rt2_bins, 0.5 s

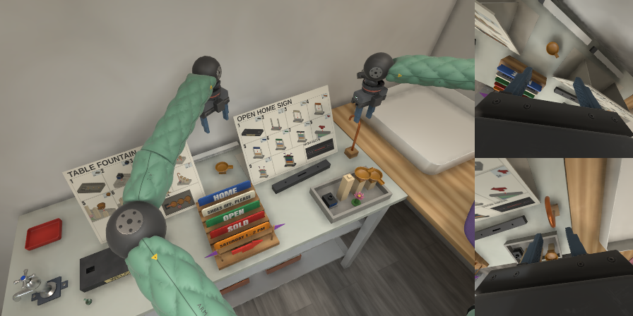R 736 -485 213, -4 1 -100, -13 -99 0, 45. L 954 27 282, 0 0 -100, 27 -96 0, 82. Camera 251 278 924, 60 -27 -75, -49 -87 -8

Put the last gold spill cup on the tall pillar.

0 128 128 128 128 128 128 150 132 135 33 128 128 128 65
